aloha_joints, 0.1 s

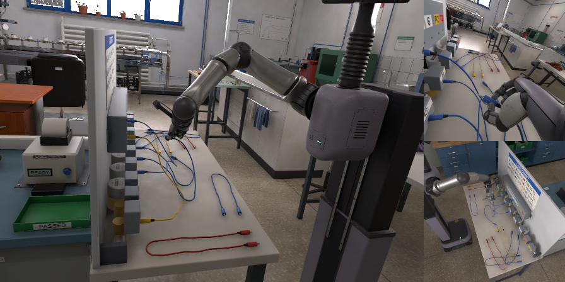R joints 123 24 32 91 96 88 7, 527 -263 1003, 38 -29 -88, -61 -79 0, 2, tips 14 28 90, 15 47 91, 6 37 53, -8 36 47. Torso joints 818. Base. Camera 685 727 1352, -29 -90 -32, -96 27 10
[2.147, 0.414, 0.556, 1.582, 1.682, 1.537, 0.117, 0.02, 0.014, 0.028, 0.090, 0.015, 0.047, 0.091, 0.006, 0.037, 0.053, -0.008, 0.036, 0.047, 0.818, 0.000, 0.000, 0.000]

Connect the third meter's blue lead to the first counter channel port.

[2.160, 0.379, 0.586, 1.495, 1.619, 1.487, -0.087, 0.00, 0.017, 0.044, 0.081, 0.019, 0.032, 0.081, 0.006, 0.037, 0.053, -0.008, 0.036, 0.047, 0.818, 0.000, 0.000, 0.000]
